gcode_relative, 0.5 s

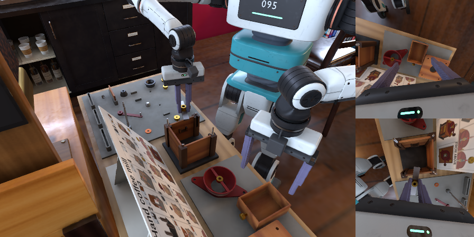R 421 -132 925, -1 -1 -100, 76 -65 0, 20. L 533 220 956, 0 0 -100, 0 100 0, 113. Base. Camera 933 272 1455, -57 -48 -66, -62 78 -3

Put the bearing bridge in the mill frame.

T1 G91 G1 X42.6 Y56.4 Z-3.4 A-0.2 B0.2 C14.7 S0.0
